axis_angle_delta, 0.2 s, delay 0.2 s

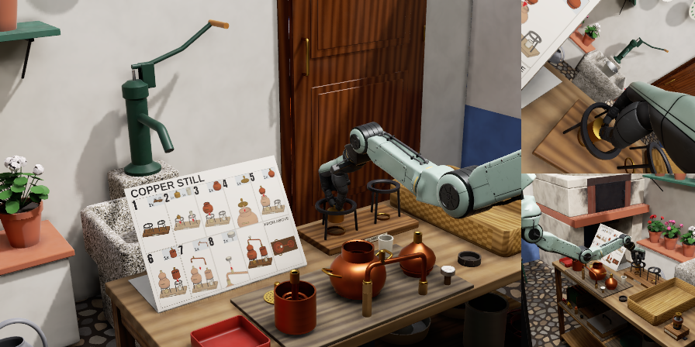R 619 615 951, 13 -2 -99, 63 78 6, 0, tips 20 42 148, 22 70 150, 8 54 76, -14 52 67. Base. Camera -1153 192 1706, 88 32 -34, 33 -94 -3

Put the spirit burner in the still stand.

position: 0.0 0.0 -3.1; rotation: 0.70 -0.71 0.02 0.2; gripper: 0.0; thumb: 0.2 1.4 -0.5; index: 0.2 -1.5 -0.5; middle: 0.0 0.0 0.0; ring: 0.0 0.0 0.0
base: 0.0 0.0 0.0
